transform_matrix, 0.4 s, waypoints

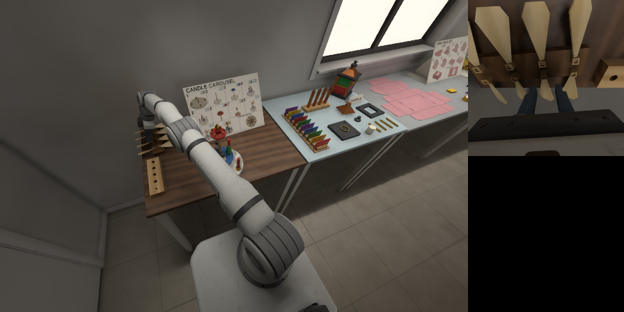R 779 313 68, -4 33 -94, -99 -11 0, 32. Base. Camera -5 123 728, 59 -22 -78, -36 -93 0
matrix: 0.099 -0.994 -0.038 0.779 -0.939 -0.106 0.327 0.313 -0.330 0.003 -0.944 0.068; gripper: 0.032
base: 0.000 0.000 0.000

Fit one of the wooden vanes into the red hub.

matrix: 0.100 -0.994 -0.035 0.782 -0.936 -0.106 0.335 0.312 -0.337 0.000 -0.942 0.045; gripper: 0.024
